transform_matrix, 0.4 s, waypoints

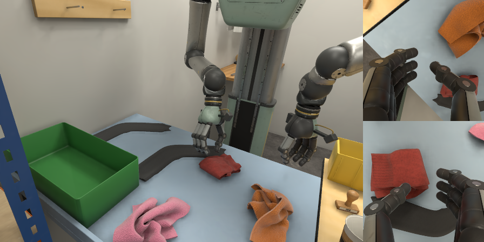R 389 18 90, 32 20 -93, 87 -44 20, 43, tips 0 -31 145, 23 30 146, 0 30 146, -23 30 146. L 322 265 118, 1 0 -100, 82 -57 1, 20, tips 0 20 145, 23 -18 147, 0 -18 146, -23 -18 147. Base. Camera 995 272 506, -76 -47 -44, -55 83 5
right matrix: 0.367 0.874 0.318 0.389 0.875 -0.440 0.200 0.018 0.315 0.205 -0.927 0.090; gripper: 0.043; thumb: 0.000 -0.031 0.145; index: 0.023 0.030 0.146; middle: 0.000 0.030 0.146; ring: -0.023 0.030 0.146
left matrix: 0.572 0.820 0.009 0.322 0.820 -0.572 0.004 0.265 0.008 0.006 -1.000 0.118; gripper: 0.020; thumb: 0.000 0.020 0.145; index: 0.023 -0.018 0.147; middle: 0.000 -0.018 0.146; ring: -0.023 -0.018 0.147
base: 0.000 0.000 0.000

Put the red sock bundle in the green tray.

right matrix: 0.571 0.806 0.152 0.331 0.821 -0.564 -0.092 0.078 0.011 0.177 -0.984 0.059; gripper: 0.044
left matrix: 0.572 0.820 0.010 0.322 0.820 -0.572 0.005 0.268 0.010 0.005 -1.000 0.118; thumb: 0.000 0.021 0.145; middle: 0.000 -0.018 0.147
